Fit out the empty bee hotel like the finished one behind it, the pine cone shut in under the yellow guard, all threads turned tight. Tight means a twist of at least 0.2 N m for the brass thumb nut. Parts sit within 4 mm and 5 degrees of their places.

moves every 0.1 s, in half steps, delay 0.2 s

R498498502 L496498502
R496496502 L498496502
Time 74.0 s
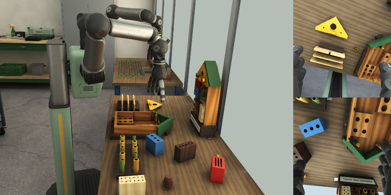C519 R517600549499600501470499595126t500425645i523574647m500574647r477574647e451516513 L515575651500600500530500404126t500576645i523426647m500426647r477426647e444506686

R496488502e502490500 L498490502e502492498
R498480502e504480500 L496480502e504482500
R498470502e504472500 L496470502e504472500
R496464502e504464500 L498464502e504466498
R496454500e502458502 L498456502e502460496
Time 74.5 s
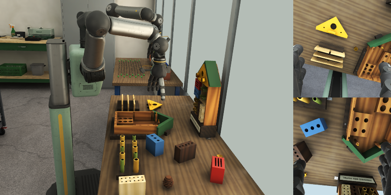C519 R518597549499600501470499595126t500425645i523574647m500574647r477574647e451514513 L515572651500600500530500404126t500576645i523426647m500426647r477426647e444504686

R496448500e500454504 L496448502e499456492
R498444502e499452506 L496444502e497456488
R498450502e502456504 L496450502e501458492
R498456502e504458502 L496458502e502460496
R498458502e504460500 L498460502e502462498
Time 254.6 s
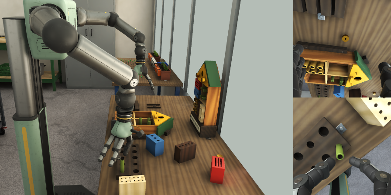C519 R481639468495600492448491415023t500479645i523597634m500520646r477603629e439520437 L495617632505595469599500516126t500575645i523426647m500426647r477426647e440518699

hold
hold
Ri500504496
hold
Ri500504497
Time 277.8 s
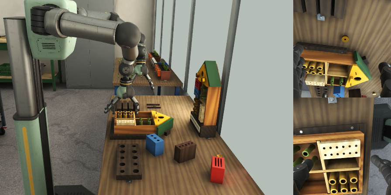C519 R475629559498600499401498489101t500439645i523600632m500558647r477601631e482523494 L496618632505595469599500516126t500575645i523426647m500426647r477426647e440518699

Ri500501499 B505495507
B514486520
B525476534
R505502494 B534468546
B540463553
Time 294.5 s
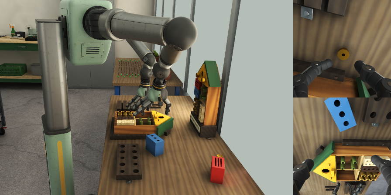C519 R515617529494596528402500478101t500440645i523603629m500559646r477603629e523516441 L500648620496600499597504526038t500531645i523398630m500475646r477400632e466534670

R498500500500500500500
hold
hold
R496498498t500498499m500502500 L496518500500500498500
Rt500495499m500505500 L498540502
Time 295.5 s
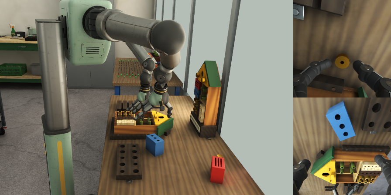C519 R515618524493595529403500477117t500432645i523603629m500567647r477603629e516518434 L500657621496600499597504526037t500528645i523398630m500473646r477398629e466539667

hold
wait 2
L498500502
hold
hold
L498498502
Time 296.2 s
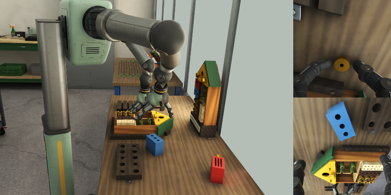C519 R515618524493595529403500477126t500425645i523603629m500574647r477603629e516518434 L501658621497600499597504526037t500528645i523398630m500473646r477398629e466540667

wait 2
Lt500496500m500503500
Lt500493500m500506500
Lt500490500m500509500
Lt500490500m500511500
Lt500497499i500500499m500504499r500501501
L496496500t500495498i500502501m500508497r500504504
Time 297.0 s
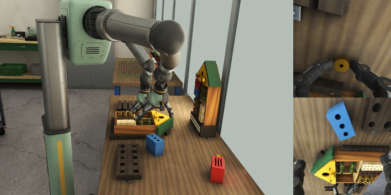C519 R515618524493595529403500477126t500425645i523603629m500574647r477603629e516518434 L501658621497600499597504526024t500521645i523398630m500480646r477398629e466540667

L496478502500498500500t500491496i500505504m500514494r500506505
L498454502500494500500t500490496i500506505r500506505
L498430502500480500500t500489497i500505504m500515495r500506505e494458519
L498416498498468500500t500490497i500504503r500506505e492454521
L503416488500464500500r500507505
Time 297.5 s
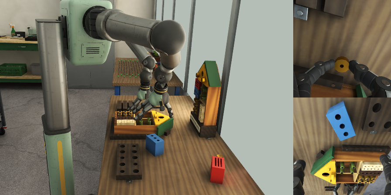C519 R515618524493595529403500477126t500425645i523603629m500574647r477603629e516518434 L501651621497600498595504530020t500519644i523407637m500482646r477403634e465537669

L509426477500462500500i500503502
L517444458500462500500
L523464438500462500500r500503502
L531478423500462500500r500504502
L536486413500460500500
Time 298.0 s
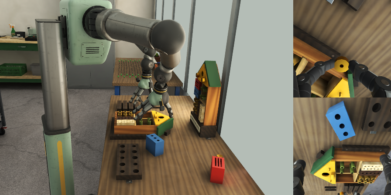C519 R515618524493595529403500477126t500425645i523603629m500574647r477603629e516518435 L503633614498600497580504560020t500519645i523411640m500482646r477411640e466528671

L536488411500460500500i500501501
L534488411500462500500r500504502e556494430
L534488413500462500500e557482424
L536488415500462500500i500500499r500504502e549492423
L536488411500460500500e543494420
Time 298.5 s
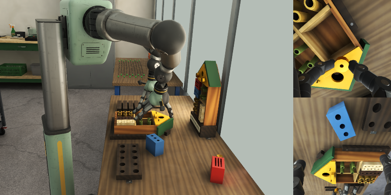C519 R515618524493595529403500477126t500425645i523603629m500574647r477603629e516518435 L512629591498600496553504585020t500519645i523412641m500482646r477416643e479530655

L534492413500460498500r500503501e539490418
L528504427500462498500e528502429
L520520444498464500500r500503501e517522441
L509532473498474500500
L501538492500486498500
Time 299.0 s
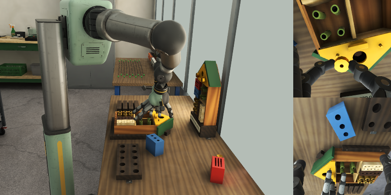C519 R515619523493595529403500477126t500425645i523603629m500574647r477603629e516518435 L521629568499600496520504598020t500519645i523416643m500482646r477421645e490529633

L498526502500494498500
hold
hold
hold
hold
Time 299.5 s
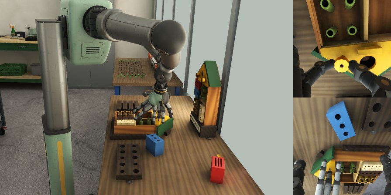C519 R515618524493595529403500477126t500425645i523603629m500574647r477603629e516517435 L522635566500600496509504599020t500519645i523416643m500482646r477422645e490534629

L496498502
L496502502
L494506501498500498500
L494508501
L496508502
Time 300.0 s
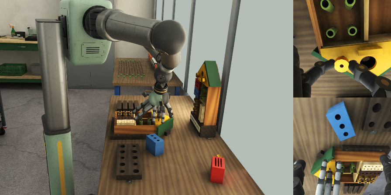C519 R515618524493595529403500477126t500425645i523603629m500574647r477603629e516517435 L522636566500600495509505599020t500519645i523416643m500482646r477422645e490534629

L498508502
L498508500
hold
hold
hold
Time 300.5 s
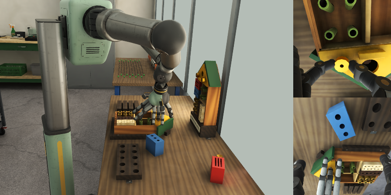C519 R515618524493595529403500477126t500425645i523603629m500574647r477603629e516517435 L522638566501600495509505599020t500519645i523416643m500482646r477422645e490536629

L498498502500522500500t500492497i500496498m500511496
L498498502500546500500t500497499i500499499m500504499
L498500502500574500500t500500501i500501500m500501500
L498500502500596500500t500499500i500501501m500501500
L498498502500608500500t500499500e515460474
L498498502500610500500
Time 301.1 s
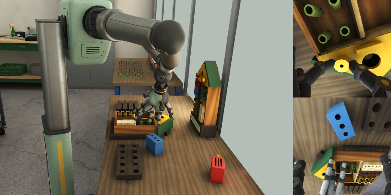C519 R515618524493595529403500477126t500425645i523603629m500574647r477603629e516517435 L522638566499600495540505591021t500520645i523416643m500481646r477422645e491533628

L500498502500610500500t500499499i500498499r500495498
L500498502500608500500i500497498
L498498500500610500500m500503499r500496498e504494480
L498498500500608500500e502506486
L498498500500610500500m500504499e499508492
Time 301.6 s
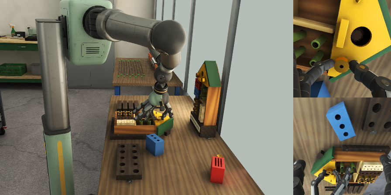C519 R515618524493595529403500477126t500425645i523603629m500574647r477603629e516518435 L522639566496600498599505514023t500521645i523414642m500480647r477419644e494523621

L498498500500610500500t500498499e499506492
L498500500500610500500t500498499e499508494
L498498498500610500500e499504494
L496498498500610500500m500504499e501500492
L494500497500610500500i500482486r500481487e498512500
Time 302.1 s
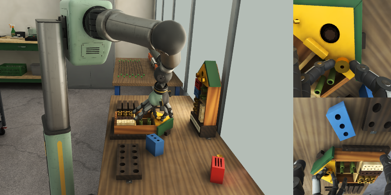C519 R515618524493595529403500477126t500425645i523603629m500574647r477603629e516518435 L522639566496600502564504423023t500521645i523416643m500481647r477417643e494525618

L496500500500608500500t500494498i500484488m500509497r500485490e495526508
L496498500500608500500t500493498i500491493m500511496r500496498
L498498500500610500500i500499500r500506504e503478494
L498498500500602500500i500503502m500510497
L498498502500562500500i500503502m500509497r500507504
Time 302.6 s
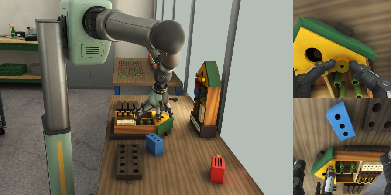C519 R515618524493595529403500477126t500425645i523603629m500574647r477603629e516518435 L522639566500600504469503405021t500520644i523406636m500482646r477404634e494527619

L498498502500524500500i500504503r500507504
Lt500495499i500505503m500507498r500507504
Lt500498499i500501500m500504499
Lt500498500i500498498m500502500r500500501
Lt500499500i500497498m500501500r500498499
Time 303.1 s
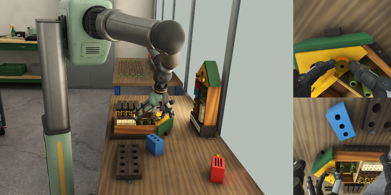C519 R515618524493595529403500477126t500425645i523603629m500574647r477603629e516518435 L522639566502600503427504432021t500520644i523411640m500482646r477416642e494523618

Lt500499500i500500501m500500499
Lt500500499
L498498502500490498500t500501500i500500501m500499500
L496494502500452498500m500499500
L494492501500410498500t500502500m500497500
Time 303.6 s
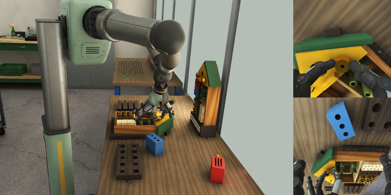C519 R515618524493595529403500477126t500425645i523603629m500574647r477603629e516517435 L522639566502600503427504431023t500522645i523411640m500481646r477415642e494523618

L496492502500390498500m500498500
L498494502500386498500
L498494502500384498500i500496497m500499500r500496497
L498496502500386500500t500501500i500495497r500489493
L498496502500386500500i500490492m500498500r500487491
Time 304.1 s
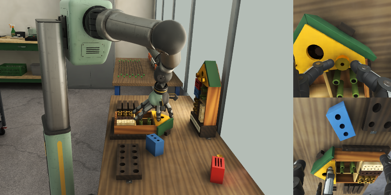C519 R515618524493595529403500477126t500425645i523603629m500574647r477603629e516517435 L522637566500600504496504400028t500524645i523411640m500479646r477415642e493529620

L496498502500384500500i500491493r500488492e496518504
L496498502500386500500i500493494r500492494e497504506
L500498502500386498500i500494495e497504508
L498498500500386498500r500498498e497508506
L496500502500384500500i500497497r500498498e495508511
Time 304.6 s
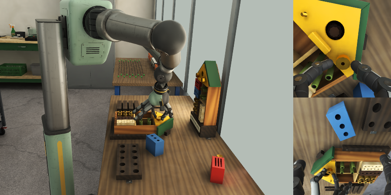C519 R515618524493595529403500477126t500425645i523603629m500574647r477603629e516518435 L522637566495600502586505449030t500525645i523402633m500477646r477399631e491536623

L496500502500384500500r500497497e495510511
L498502502500384500500i500499499e495510511
L498502502500384500500
L496502502500386500500e492512513
L496502502500384500500
